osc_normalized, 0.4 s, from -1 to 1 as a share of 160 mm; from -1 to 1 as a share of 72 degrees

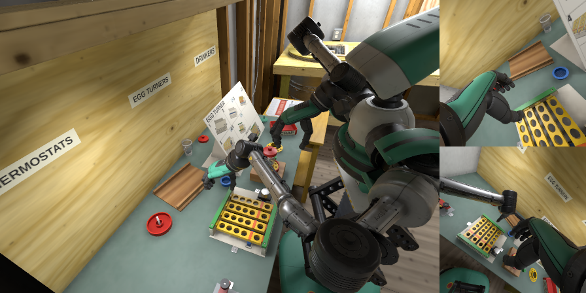R 295 100 354, 1 0 -100, 99 -13 1, 50, tips 15 14 124, 21 79 125, 4 79 125, -12 79 122, -28 82 110. L 509 102 167, -1 0 -100, -96 27 1, 60, tips 15 -9 124, 21 -85 125, 4 -84 125, -13 -85 121, -28 -87 109. Base. Camera 397 648 754, 16 -79 -60, -99 -15 -7

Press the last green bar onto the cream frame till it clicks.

[-0.038, -0.097, -0.004, 0.000, 0.000, 0.000, -0.04, 0.000, 0.000, 0.000, 0.000, 0.000, 0.000, 0.000, 0.000, 0.000, 0.000, 0.000, 0.000, 0.000, 0.000, 0.000, 0.000, 0.000, 0.000, 0.000, 0.000, 0.000, -0.25, 0.000, 0.000, 0.000, 0.000, 0.000, 0.000, 0.000, 0.000, 0.000, 0.000, 0.000, 0.000, 0.000, 0.000, 0.000, 0.000, 0.000, 0.000]
